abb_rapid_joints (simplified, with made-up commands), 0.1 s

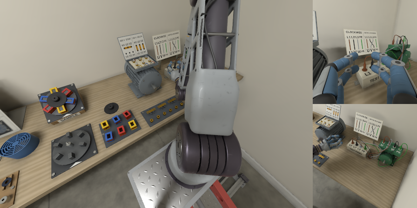R joints 38 43 147 -10 -102 86, 754 -297 154, 88 -47 4, -47 -88 4, 30, tips 19 -23 147, 18 23 146, -18 24 146, -18 -23 147. Torso joints 359. Base. Camera 293 148 525, 53 -35 -78, -55 -84 0
MoveAbsJ [37.5,42.7,147.0,-9.7,-101.6,85.9], v10, fine, tool0;
g_MoveTo 30.3;
Set_thumb [18.6,-23.1,146.5];
Set_index [18.4,23.2,146.4];
Set_middle [-18.4,23.5,146.3];
Set_ring [-18.4,-23.1,146.7];
Set_torso [358.7];
Set_base [0.0,0.0,0.0];

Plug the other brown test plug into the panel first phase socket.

Stop;
